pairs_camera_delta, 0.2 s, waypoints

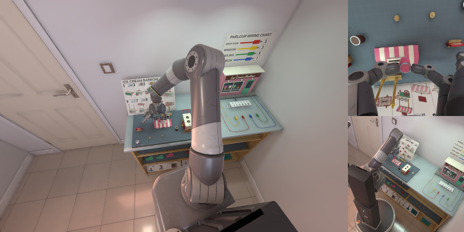R -116 25 966, -4 62 78, -100 -1 -4, 22, tips 0 -25 158, 30 113 167, 0 20 160, -30 111 167. Base. Head -21 52. Camera 881, 0 -62 -78

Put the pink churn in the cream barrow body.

position x=+51 y=-3 z=-7 rotation rx=+0.0 ry=+6.8 rz=+8.6 grip=-15 thumb thumb_x=+0 thumb_y=+1 thumb_z=+0 index index_x=+0 index_y=+0 index_z=+0 middle middle_x=+0 middle_y=-3 middle_z=-2 ring ring_x=+0 ring_y=+0 ring_z=+0 | base forward=+0 left=+0 turn_left=+0.0 | head pan=+0.1 tilt=+0.0
